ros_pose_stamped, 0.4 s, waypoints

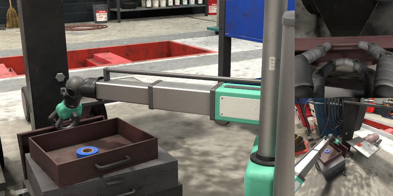R 246 963 281, 38 50 -78, 79 -61 0, 52, tips 18 -32 145, 18 36 146, -18 5 139, -18 -4 138. Camera -1083 115 827, 90 33 -28, 34 -94 -3
pose: {position: {x: 0.2465, y: 0.9627, z: 0.2815}, orientation: {x: -0.845, y: -0.417, z: -0.299, w: 0.148}}
gripper: {position: 0.0523}
thumb: {thumb_x: 0.0177, thumb_y: -0.0320, thumb_z: 0.1455}
index: {index_x: 0.0184, index_y: 0.0363, index_z: 0.1459}
middle: {middle_x: -0.0184, middle_y: 0.0048, middle_z: 0.1386}
ring: {ring_x: -0.0184, ring_y: -0.0042, ring_z: 0.1384}

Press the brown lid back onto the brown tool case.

pose: {position: {x: 0.2396, y: 0.9531, z: 0.2811}, orientation: {x: -0.846, y: -0.417, z: -0.298, w: 0.147}}
gripper: {position: 0.0378}
thumb: {thumb_x: 0.0186, thumb_y: 0.0170, thumb_z: 0.1205}
index: {index_x: 0.0174, index_y: -0.0288, index_z: 0.1039}
middle: {middle_x: -0.0184, middle_y: -0.0291, middle_z: 0.1112}
ring: {ring_x: -0.0184, ring_y: 0.0295, ring_z: 0.1119}
